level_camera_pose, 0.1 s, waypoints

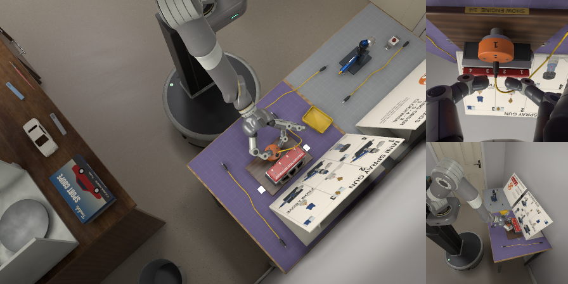R 110 1285 379, 53 57 -63, 77 -1 64, 26, tips 0 -26 158, 30 124 157, 0 24 160, -30 122 159. Base. Camera 1388, -9 95 31, 100 9 0
R528821345553557437577499564026t500500500i500500500m500500500r500500500 B500500500

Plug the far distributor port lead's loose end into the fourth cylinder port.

R524816349549565442576499565026t500499500r500504496
